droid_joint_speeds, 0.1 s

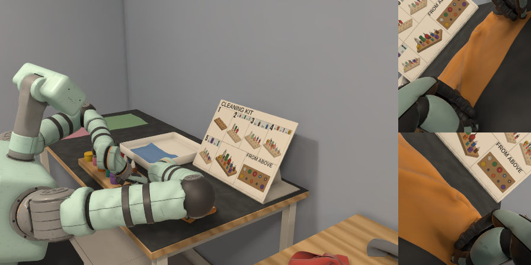R joints 105 60 -86 119 80 -88 116, 559 -106 815, -1 0 -100, 100 1 -1, 3, tips 12 32 104, 17 47 105, 4 47 105. L joints 108 55 -88 133 84 -102 139, 479 75 812, 1 0 -100, -100 0 -1, 4, tips 13 -30 104, 18 -47 105, 3 -47 105. Torso joints 110. Base. Camera -42 -1032 1461, 54 78 -32, 83 -57 0

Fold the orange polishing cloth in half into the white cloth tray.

[0.00, 0.00, 0.00, -0.01, 0.00, 0.01, -0.01, 0.96, 0.000, 0.000, 0.000, 0.000, 0.000, 0.000, 0.000, 0.000, 0.000, -0.01, 0.00, 0.00, -0.01, 0.00, 0.01, -0.01, 1.00, 0.010, -0.065, -0.029, -0.005, 0.036, -0.020, 0.000, 0.020, -0.010, 0.000, 0.000, 0.000, 0.00]
